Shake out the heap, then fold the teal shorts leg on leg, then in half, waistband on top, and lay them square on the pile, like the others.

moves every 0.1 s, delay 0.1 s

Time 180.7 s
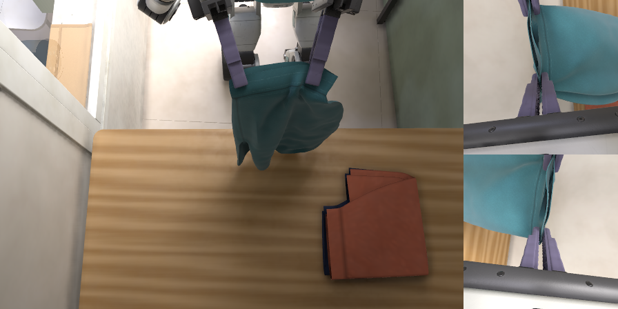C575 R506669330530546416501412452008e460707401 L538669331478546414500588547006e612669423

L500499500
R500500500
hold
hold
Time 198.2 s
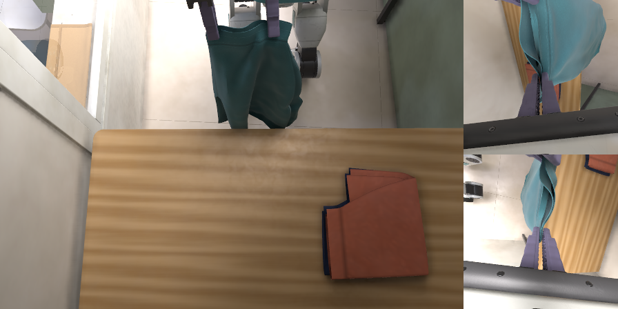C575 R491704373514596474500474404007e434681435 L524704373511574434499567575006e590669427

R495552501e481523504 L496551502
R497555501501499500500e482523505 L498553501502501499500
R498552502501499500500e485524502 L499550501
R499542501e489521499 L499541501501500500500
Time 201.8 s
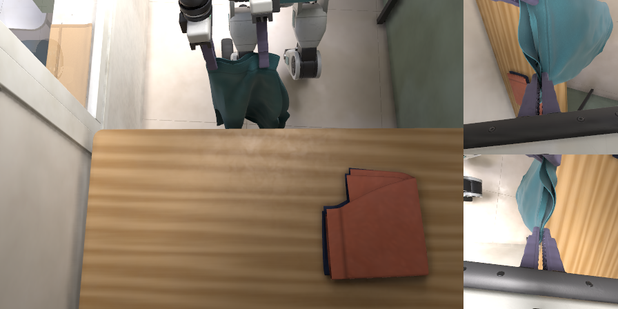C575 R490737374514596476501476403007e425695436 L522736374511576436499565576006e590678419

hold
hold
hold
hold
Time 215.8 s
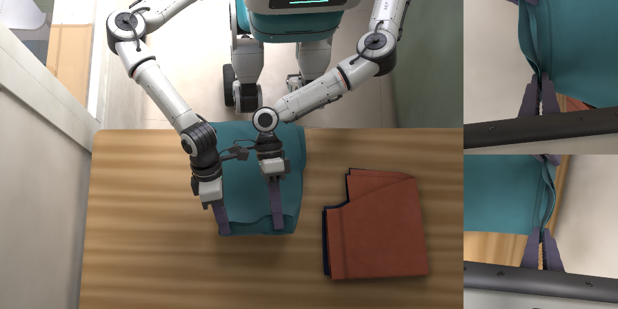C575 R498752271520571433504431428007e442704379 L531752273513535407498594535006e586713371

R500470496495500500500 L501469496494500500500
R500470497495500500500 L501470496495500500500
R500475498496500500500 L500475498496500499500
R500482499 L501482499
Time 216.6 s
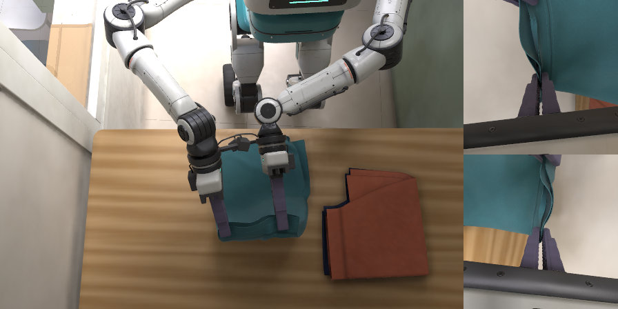C575 R498736269521565427505425434007e442700380 L531735271513526404498597526006e587708371

hold
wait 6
R501500500 L502500500
R502500500 L503500499500499500500 B499500498
R504500499 L505499499 B499500494
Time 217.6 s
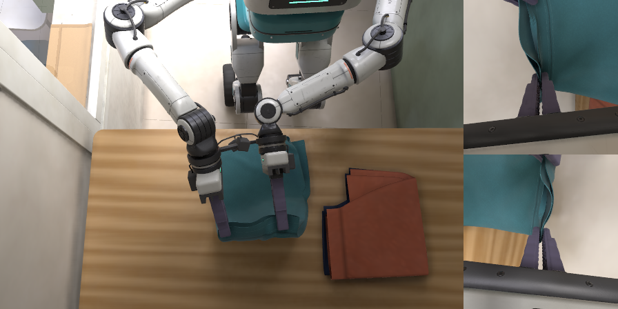C575 R498736269521565427505425434007e442701380 L531735271513526404498597526006e587708371

R504499499500499500500 L505499500 B500500491
R506499498 L507499499499499500500 B500500489
R509500497500499500500 L510500499499498500500 B500500487
R513500497499498500500 L514500499500497500500 B500500484
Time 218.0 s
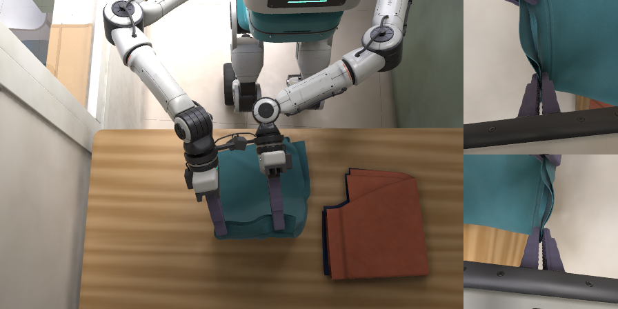C575 R495736270519565427503425434007e441700382 L528735271511526404498597526006e587707370

R516499496499497500500 L517499498500497500500 B500500482
R518500494500497500500 L518500498500497499500 B500500480
R521500494500497500500 L521500498500496499500 B500500479
R523500494500497500500 L524500498500496500500 B500500478
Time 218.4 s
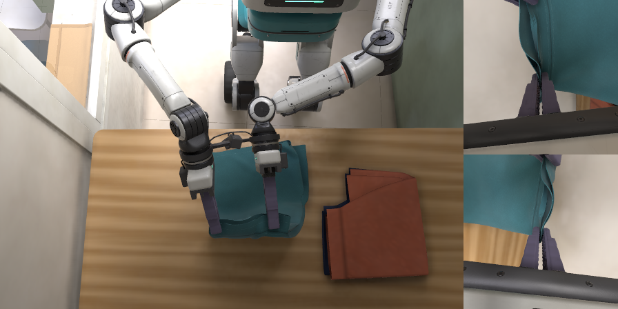C575 R492736271518565426502425434007e442700385 L525735272510526404499597526006e586706366

R525499493500496500500 L526499497499496500500 B500500478
R526499492500496500500e516497490 L527499497499495500500 B500500477
R526500492499496500500 L527500497500495500500 B500500477
R526499492499496500500 L527500497500495500500 B500500478
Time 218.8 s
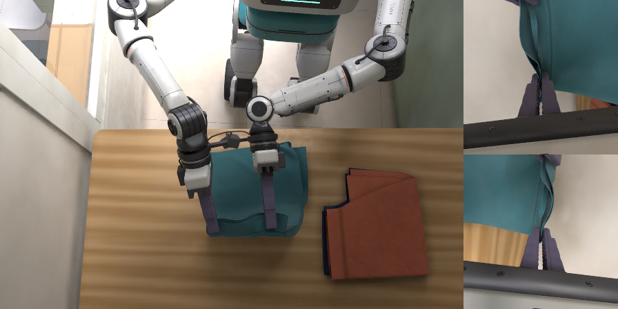C575 R491736271518565426502425434007e443700387 L524735272509526404499597526006e587705363

R527499492500496500500 L528499497500495500500 B500500480
R527500492500496500500 L527500497500495500500 B500500481
R525500493500496500500 L526500497500496500500 B500500482
R522499493499496500500 L523500497500496499500 B500500484
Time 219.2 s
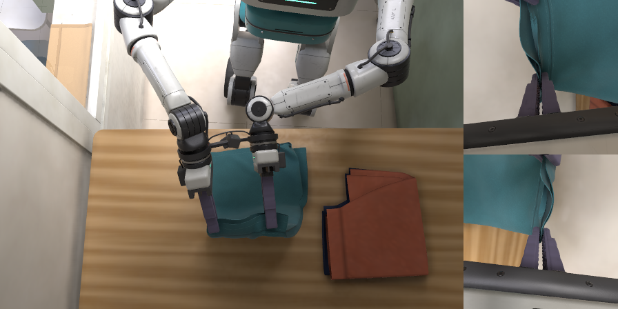C575 R492736271518565426502425434007e447701388 L524735272510526404499597526006e589703358

R521499494499497501500 L522499497500496500500 B500500487
R519500494500497500500 L520500497499497500500 B500500489
R517500495500497500500 L518499498499497500500 B500500492
R513500496 L514499499 B500500495
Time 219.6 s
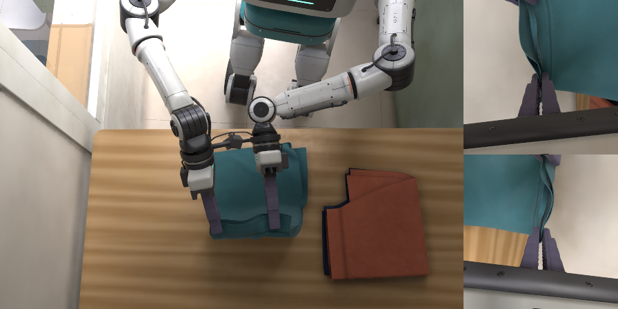C575 R494736270519565427503425434007e450701388 L527735272511526404499597526006e590702356

R510499497500499500500 L511499499500498500500
R508499498500499500500 L509500499500498500500
R506500498 L506500499
R504500499499499500500 L505499499
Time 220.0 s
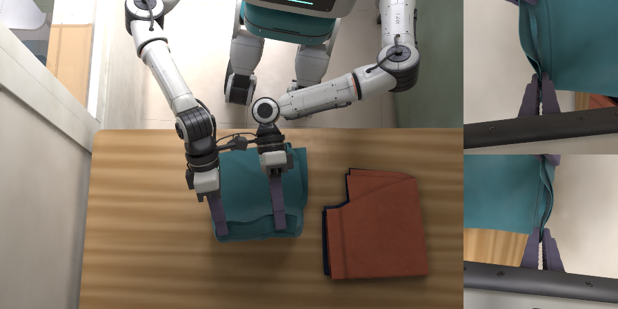C575 R497736269520565427504425434007e453702387 L530735271512526404498597526006e592702355

hold
R499500500500500500500
R499500500
L500500500
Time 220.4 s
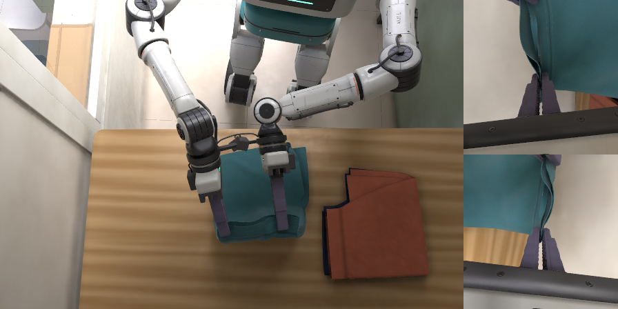C575 R498736269521565427504425434007e453702387 L531735271512526404498597526006e593702355

hold
hold
R500500500
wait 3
R497504500501499500500 L497504501501499500500
R493509500503498501500 L494509502503497500500
R489514500505497501500 L490514504505496500500
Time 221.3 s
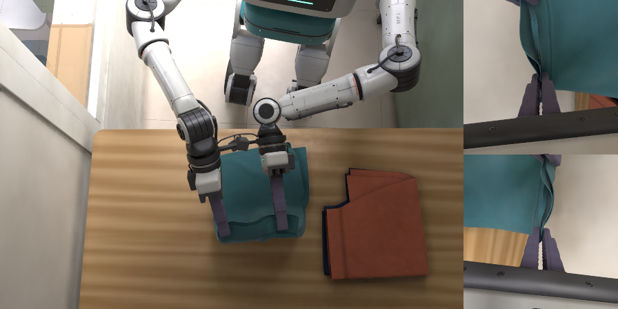C575 R497737269521566428505426433007e453703386 L530737271514528405498596528006e590703355

R487516501507496501500 L488517506506496500500
R487517503507497501500 L487518507507496501500
R488515505507497501500 L488515508507496501500
R490513508507497501500 L490512511506497501500
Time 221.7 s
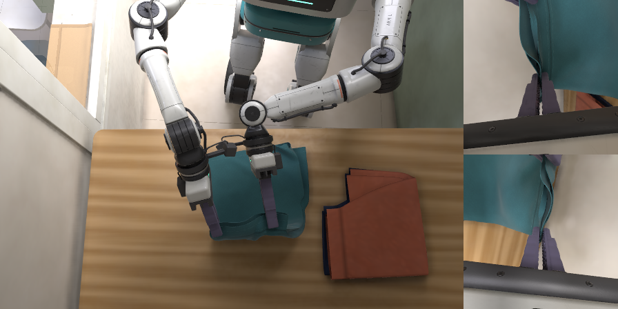C575 R492744270524573436509433427007e455707384 L524744274519537409495593537006e582707357

R492510511506498501500 L492511514506498501500
R493507517506499501500 L494509519506498501500
R493506522506499501500 L494506524506498501500
R493505527506498502500 L494505529506498501500
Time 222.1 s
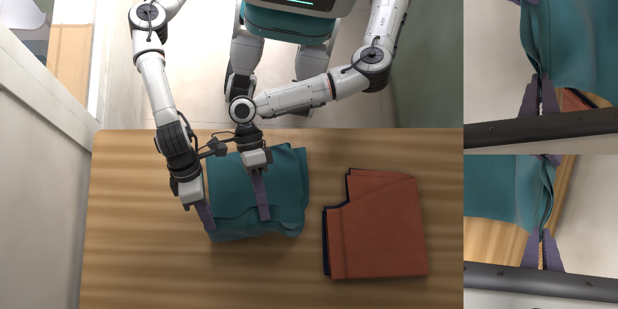C575 R489748275525578443512439421007e453707385 L521748279521544413492590544006e579707357

R494505531506498502500 L495506533506498501500
R495505533506499501500 L495506534506499500500
R495506533506499501500 L495506533506499500500
R494507531505499501500 L495507531506498501500
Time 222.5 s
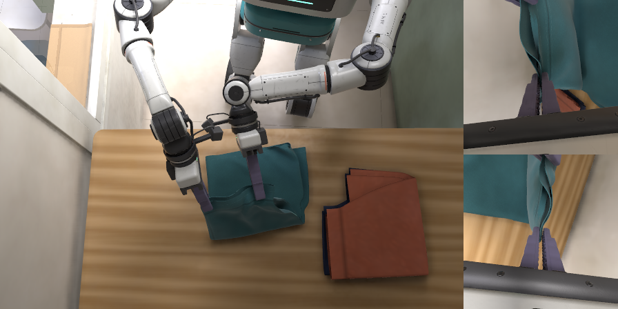C575 R486751289525584452515447416007e442705392 L519750295522553418491585552006e578706358

R494509529505500501500 L495509528505499501500
R495512526505500501500 L495512525504500500500
R495515524505500501500 L496515523504500500500
R495518523505500501500 L496518522505499501500
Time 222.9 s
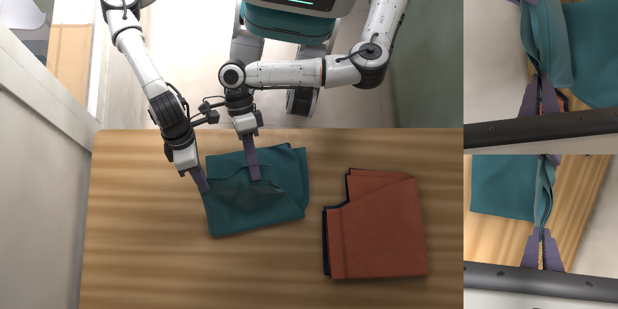C575 R484755301524587457517453413007e435706398 L516755307522558422489581557006e576707359

R495520522504500500500e488503511 L495520522504499501500
R495522520504500500500e489503511 L496522520504500500500
R495523519503500501500 L496524519504500500500
R496524518503500501500 L496524518
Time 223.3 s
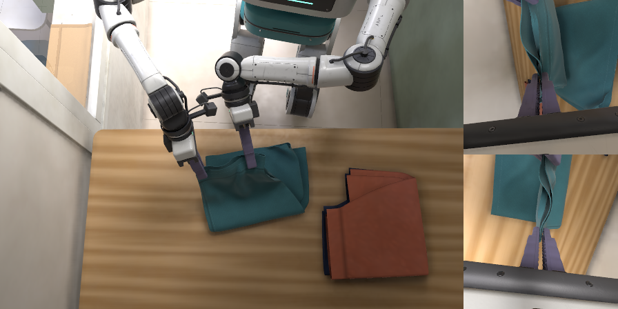C575 R482765311523590462517458411007e430708403 L514764316521563425488578562006e574711359

R496524517503500501500 L497524517503500500500
R496524516503500500500 L497524515503500501500
R497524514503500500500 L498525514503500501500
R497526512 L498526513502500500500
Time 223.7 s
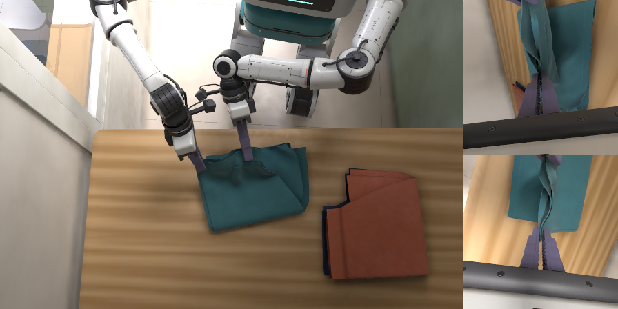C575 R480774317523591465517461409007e427710405 L513773322521566427488575565006e572715359

R497525511502500501500 L498526511502500500500
R498521509 L498521508
R499515506 L499515506
R500508503 L500508504
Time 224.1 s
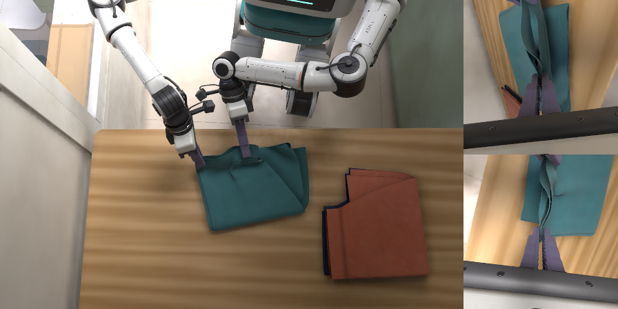C575 R479785322522592468517464408007e425715407 L512784327520567429487574566006e569722360

L500503501
R500500500
hold
hold
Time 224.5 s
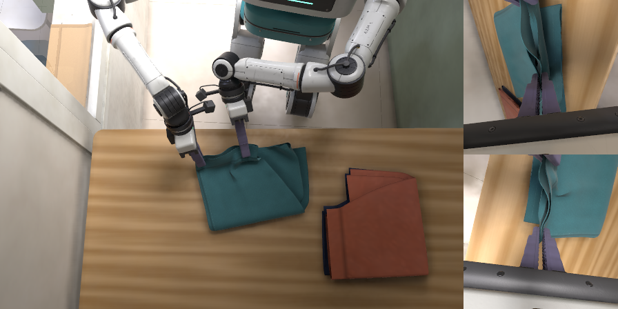C575 R480786322522592468517464408007e425715407 L512786328520567429487574566006e569722360

R500502501 L501502501
R500504503 L501504503
R500508505499500500500e497500503 L501507505
R500510506e495500506 L500509506499500499500
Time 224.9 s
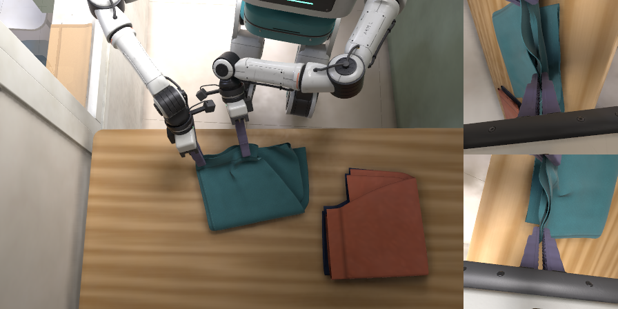C575 R480788323522592468517464408007e425716408 L512787329520567429487574566006e569722360

R500510506498500500500 L500511507498500499500
R500511507 L501511507
R500508505499500499500 L501508505499499500500
R500505504 L501506503
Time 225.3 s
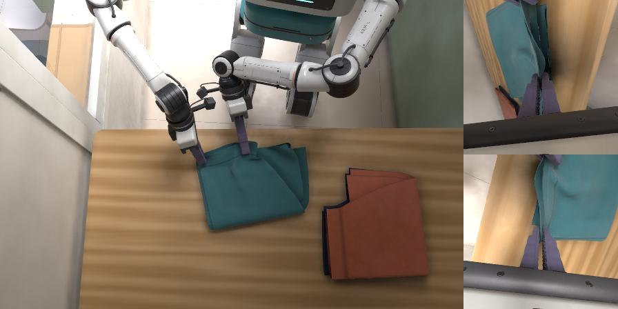C575 R480792326522591465517461409007e423716410 L512791332521566427488575565006e567724361

R499503502
hold
L500501500
hold
R500500500500500501509 L500501500501500500511
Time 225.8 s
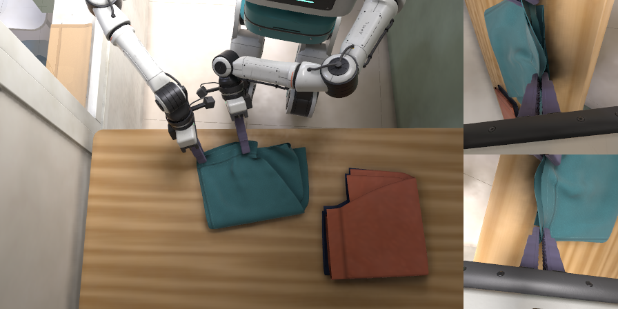C575 R480793327523591465517461410007e422717411 L512792332521565427487576564006e566725362

hold
R500499500500500500519 L501500499500500500521
R500498500 L500499499
R500497500 L500498500
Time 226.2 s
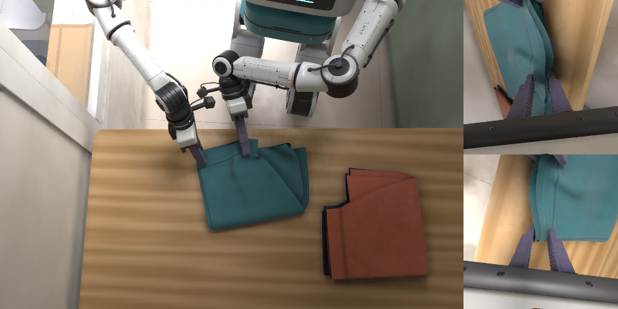C575 R479793327523591465517461410026e422717411 L512792332521565427487576564027e567725361

R500497500 L500497500
L500497500
R501498500
L500498500
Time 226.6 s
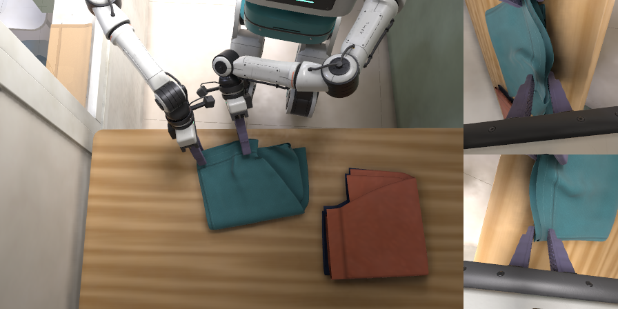C575 R480792327523591465517461410026e422717411 L512791332521565427487576564027e567725361

R500498501 L500498501
R499499502 L499499502
R499499502 L499500502
hold
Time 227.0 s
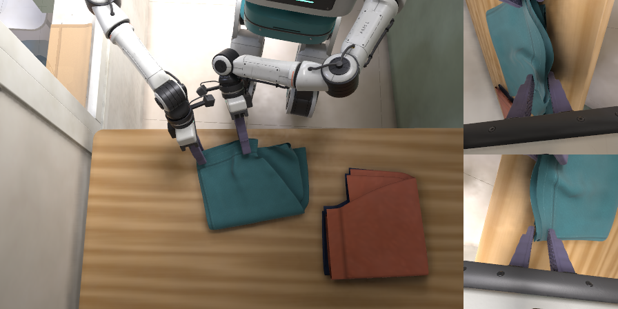C575 R479791327523591465517461410026e422717412 L512791333521565427487576564027e567724361

hold
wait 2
R500500502 L499500503
R499500505 L499499505
R498499509 L499499508
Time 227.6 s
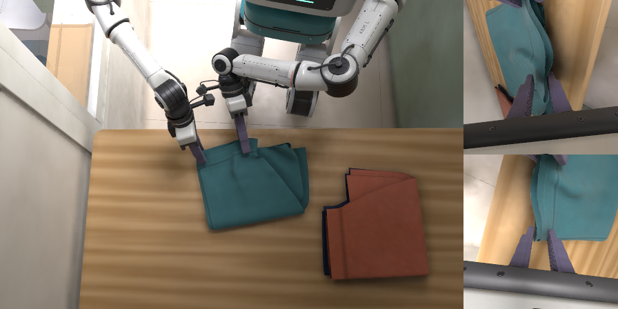C575 R479791328523591465517461410026e422717412 L512791334521565427487576564027e566725362

R498498511 L498499510
R498497511 L497499512501500500500
R498496511501500500500 L497498512502500500500
R497493512503500501500 L498495513503500500500
